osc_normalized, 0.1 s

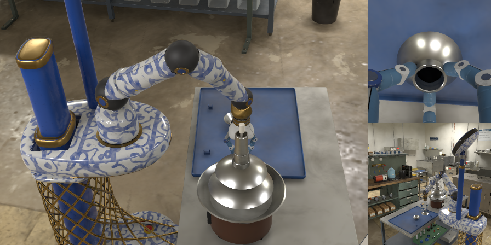R 479 35 826, 0 0 -100, 91 -41 0, 40, tips 0 -28 146, 24 15 146, -24 13 146. Base. Camera 480 -1330 2123, -11 76 -64, 99 9 -6

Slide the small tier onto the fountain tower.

[-0.001, -0.003, 0.062, 0.000, 0.000, -0.007, 0.65, 0.000, 0.000, 0.000, 0.000, 0.000, 0.000, 0.000, 0.000, 0.000, 0.000, 0.000, 0.000]
